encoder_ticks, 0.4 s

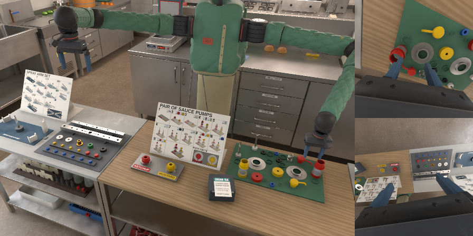R joints 107 56 -93 78 97 -103 23, 863 -515 585, 0 0 -100, 0 -100 0, 110. L joints 91 76 -116 102 84 -64 28, 666 584 145, 1 0 -100, 1 -100 0, 56. Torso joints 775. Base. Camera 1820 171 1044, -81 -20 -55, -24 97 0
3267,2685,993,2938,3151,878,2308,110,3080,2910,730,3207,3007,1315,2367,56,775,0,0,2048

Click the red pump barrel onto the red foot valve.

3267,2684,993,2936,3151,878,2306,110,3090,2935,706,3168,3023,1327,2294,56,775,0,0,2048
